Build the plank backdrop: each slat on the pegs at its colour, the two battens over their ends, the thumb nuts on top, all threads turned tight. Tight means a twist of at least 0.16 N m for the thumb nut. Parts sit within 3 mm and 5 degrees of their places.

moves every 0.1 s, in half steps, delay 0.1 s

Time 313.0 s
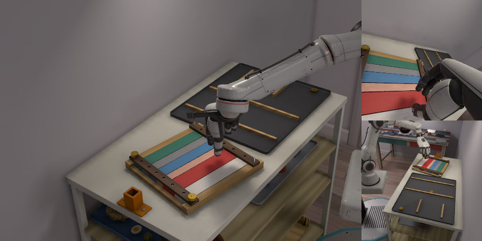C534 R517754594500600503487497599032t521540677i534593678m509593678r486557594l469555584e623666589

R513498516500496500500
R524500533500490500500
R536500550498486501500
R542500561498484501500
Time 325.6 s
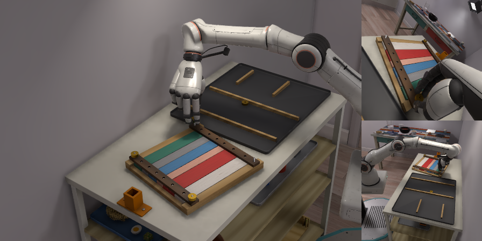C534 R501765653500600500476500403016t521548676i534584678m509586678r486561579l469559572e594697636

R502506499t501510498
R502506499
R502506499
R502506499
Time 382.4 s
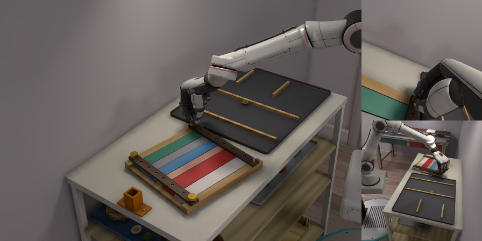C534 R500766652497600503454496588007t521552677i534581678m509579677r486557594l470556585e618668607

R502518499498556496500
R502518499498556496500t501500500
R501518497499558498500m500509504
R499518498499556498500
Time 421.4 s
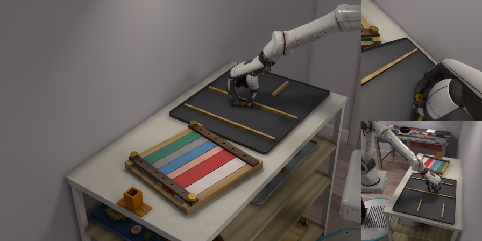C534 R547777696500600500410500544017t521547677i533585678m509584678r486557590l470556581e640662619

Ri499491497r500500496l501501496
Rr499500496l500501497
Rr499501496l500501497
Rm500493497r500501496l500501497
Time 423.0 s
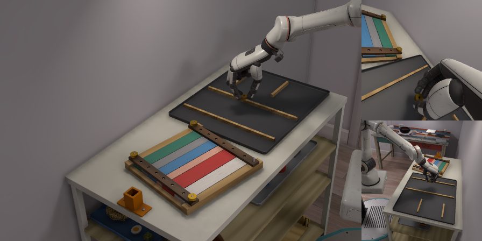C534 R547761681500600501401500516016t522547677i534585678m508584678r486561579l469559572e648659611

R500498446498462501500
R500500442498462501500
R500500442497462499500
R500500442497464499500
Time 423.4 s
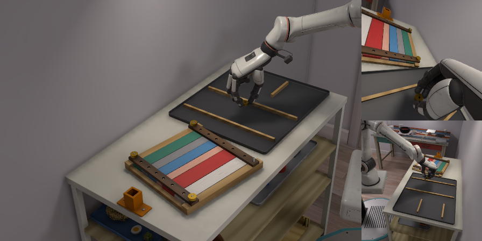C534 R547761670499600501401500488016t522547677i534585678m508584678r486561579l469559572e648659610

R500500442497462499500
R502500441497462499500
R502500441498462501500
R499500440498462501500
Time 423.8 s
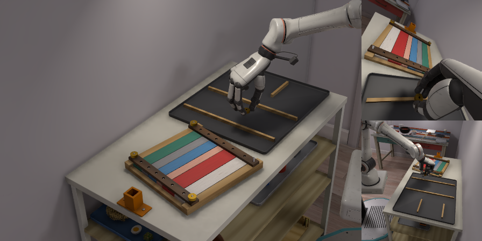C534 R547761657500600501408500460016t522547677i534585678m508584678r486561579l469559572e647659609

R500500442497464499500
R500500442497462499500
R501500444497462499500
R500500442497462499500
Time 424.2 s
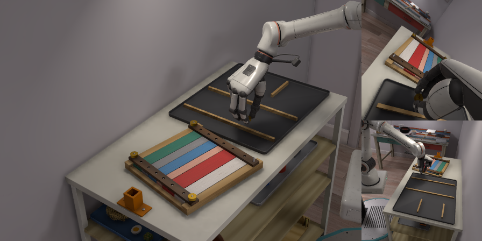C534 R547761644500600501423500436016t522547677i534585678m508584678r486561579l469559572e646659609

R500500442497464499500
R500500442497464499500
R502500441497462499500t499516495
R500498442497462499500
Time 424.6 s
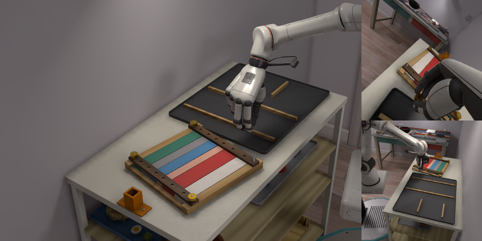C534 R547761631500600501444500417016t522547677i534585678m508584678r486561579l469559572e643659609

R500498442498462501500
R500500442500462500500
R501500444499464498500
R501500450497464499500
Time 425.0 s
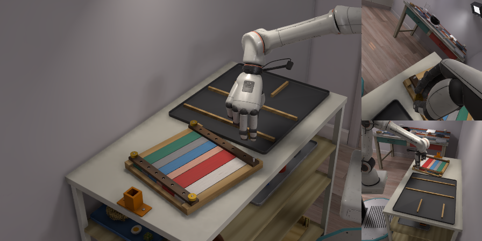C534 R547761619500600501470501405016t521548677i534585678m508584678r486561579l469559572e640660609

R500500459497464499500
R500500468497464499500
R500500474497464499500
R501500480499468498500
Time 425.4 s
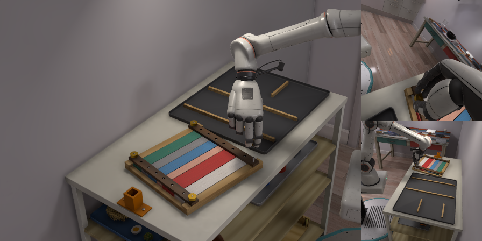C534 R547761610500600500498500400016t521548677i534585678m508584678r486561579l469559572e635661609

R500500485500478500500
R502502478500486500500
R502502467
R502506462t500511497i498493498m500495498
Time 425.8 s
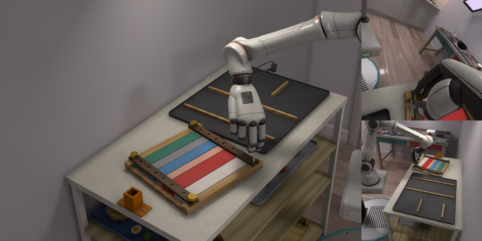C534 R546762605500600501514501401016t521548677i534585678m508584678r486561579l469559572e631663608

R502508469
R502508480t500513497i498492498m500494498
R503504490t501515496m500493498
R501500497498500501500i499491497
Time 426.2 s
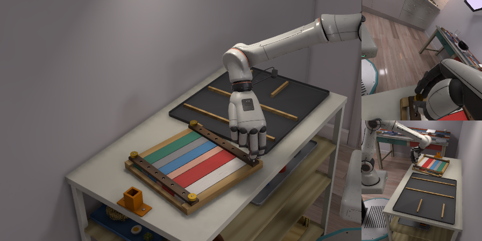C534 R547764599500600501513501401016t521547677i533585678m509584678r486561579l469559572e631662607

Rm500493497
hold
hold
hold
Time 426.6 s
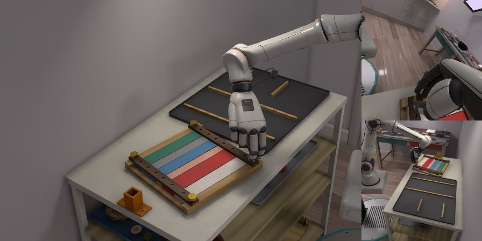C534 R546764599500600500513500401016t521547677i534584678m509584678r486561579l469559572e631662607

hold
R503498503
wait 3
R504500500
R507502501
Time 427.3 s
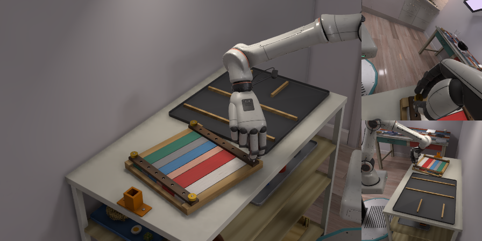C534 R547764599500600500513500401016t521547677i534584678m509584678r486561579l469559572e631662607

R507500501
R507500501
R507504501
R504508500
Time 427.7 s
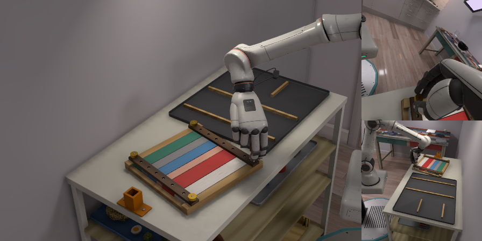C534 R548764599500600500513500401016t521547677i534584678m509584678r486561579l469559572e632662607

R502510499
R500510500t501516495
R501512502
R501514502
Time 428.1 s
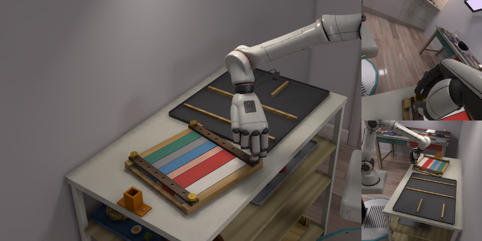C534 R548765599500600500513500401015t521547677i534584678m509583677r486561579l469559572e631662607

R500514500
R500514500
R503512501
hold
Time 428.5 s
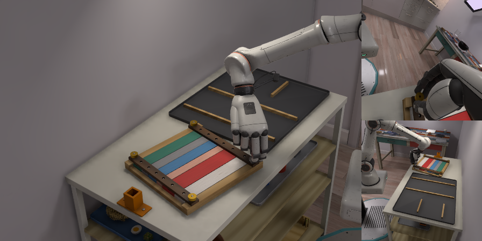C534 R548767599500600500513500401014t521548677i534584678m509582677r486561579l469559572e631662607

Ri497490497m500497499
hold
R499498498500502500500
R499498498500512500500
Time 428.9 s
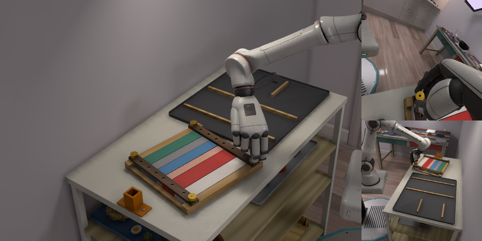C534 R548768599500600500513500401011t520550676i533584678m509580676r486561579l469559572e630662607

R501498497498526501500
R502498499498542501500
R501498497500552500500
R501498497501556502500
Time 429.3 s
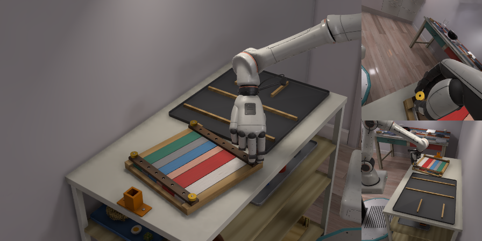C534 R548768599501600500489500401011t520550676i533584678m509580676r486561579l469559572e635661606

R501498497501558502500t503513496m500499500
R501498497501558502500
R501498497501558502500
R501498497500558504500
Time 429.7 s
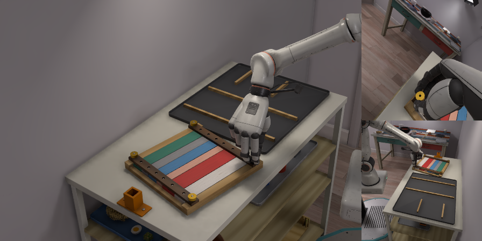C534 R548768599502600500447501415011t521550676i533584678m509580677r486561579l469559572e648658603

R501498497502556504500
R501498497501556502500
R499498498501556502500
R499498498501552502500
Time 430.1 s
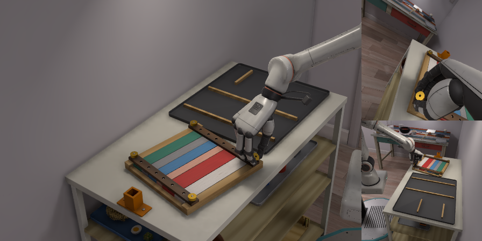C534 R548768598501600499416501446011t521550676i533584678m509580677r486561579l469559572e661658599

R499498498503544501500
R500498500503540501500
R500498500503536501500
R500498500503532501500
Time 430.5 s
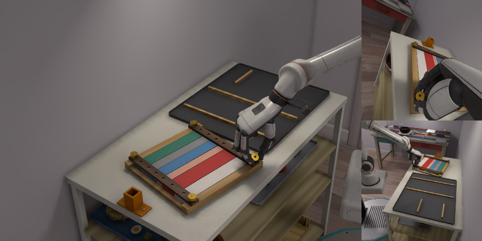C534 R548768598501600499402501478011t521550676i533584678m509580677r486561579l469559572e670659598

R498498501501530502500
R499500503501530502500
R499500503502530499500
R499498503502530499500
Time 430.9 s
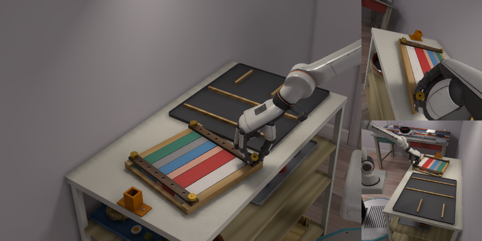C534 R548768597500600500400500501011t521550676i533584678m509580677r486561579l469559572e674659599

R499498503500530500500
R499500503500532500500
R499500503502536499500
R500498504502538499500
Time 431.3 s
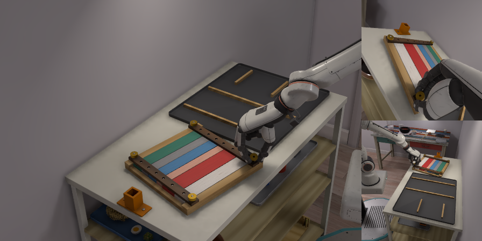C534 R548768597501600499403501524011t521550676i533584678m509580677r486561579l469559572e675659600

R498498505503544501500
R498498505503552501500t501513497i498489496m500499500
R497498503500556500500
R497498503500558500500
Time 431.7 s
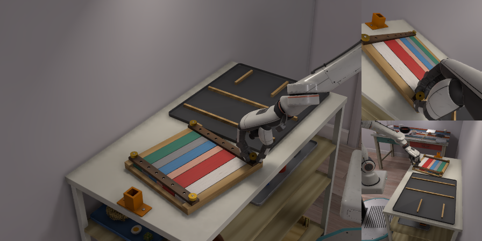C534 R547768597500600500418500557012t521549676i533584678m509581677r486561579l469559572e670659602

R499500503502556499500
R499500503501556497500
R499500503499558498500
R501502502499558498500
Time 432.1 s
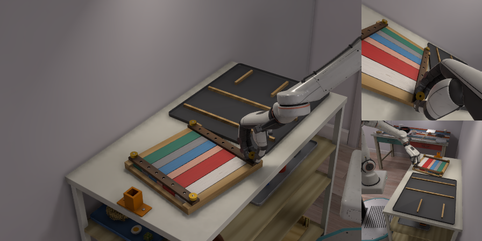C534 R546768598499600500455500589011t520549677i533583678m509581678r486561579l469559572e656658599

R501502502501558497500
R501502502500558496500
R501500502498558496500
R501500502499556498500
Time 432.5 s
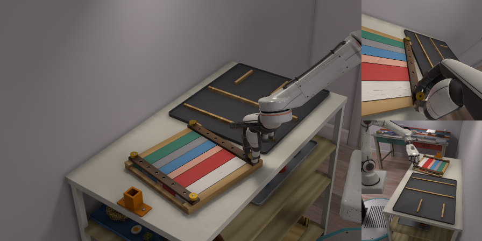C534 R546768598500600500493500600011t520550676i533583678m509581678r486561579l469559572e645659595

R503502501499556498500t504513496
R503502503499558498500
R503500503499558498500
R503500503497556499500
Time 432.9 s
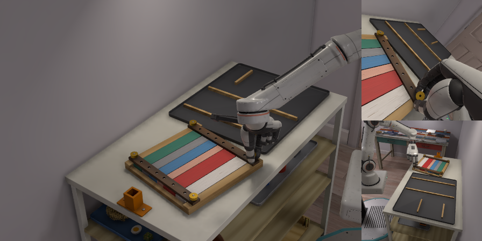C534 R546768598500600501537500593011t521550676i533584678m509581678r486561579l469559572e632662592

R503500503497558499500
R503500503499558498500
R503500501499556498500
R503500501498556501500
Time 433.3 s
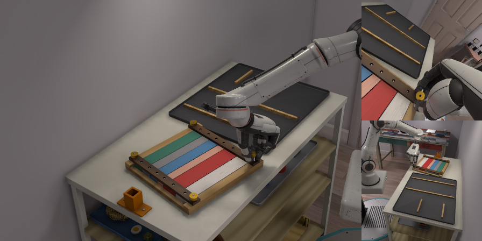C534 R546768599500600500573500568011t521550676i533584678m509581678r486561579l469559572e622666592

R505498502498548501500
R505498502499538498500
R503498501499522498500
hold
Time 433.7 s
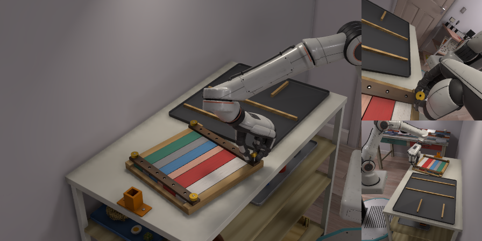C534 R546768599501600500592499540011t521550676i533584678m509581678r486561579l469559572e615669594

hold
Rt502507498i499493498m500500499
Rt500502500i500498500m500500499
Rt500499500i500501500m500501500
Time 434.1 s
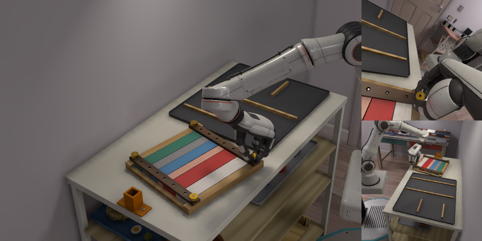C534 R546768599501600500592499539012t521549676i534584678m509581677r486561579l469559572e614669594

Rt500499500i500501500m500501501
Rt500499500i499502500m500502501
Rt500498500i500502500m500503500
Rt501494500i500506500m500509500r500499502l500499502
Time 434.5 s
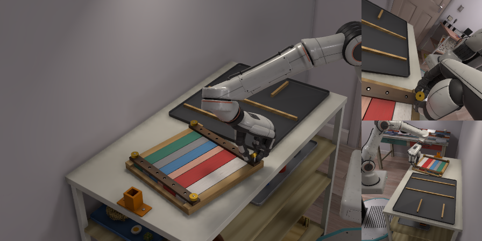C534 R546768599501600500592499539016t520547677i533587678m509583678r486561579l469559572e615669594

Rt501493500i500508500m500510500r500498506l500499504
Ri500505500r500498504l501497508
Ri500501500r500498508l500499506
Rr500500506l500499503
